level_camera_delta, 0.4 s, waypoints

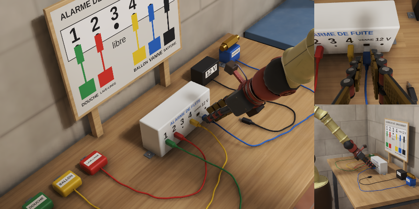R 84 736 865, -50 73 45, 67 0 75, 15. Camera 803, -6 62 78, 100 9 0

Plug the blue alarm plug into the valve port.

R496499504500500500485
